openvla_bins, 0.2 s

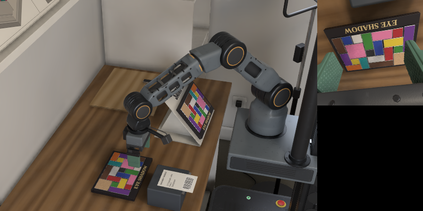R -64 157 1517, 0 82 57, -27 55 -79, 94. Base. Camera 1111, 1 -82 -57

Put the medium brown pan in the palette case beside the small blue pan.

done
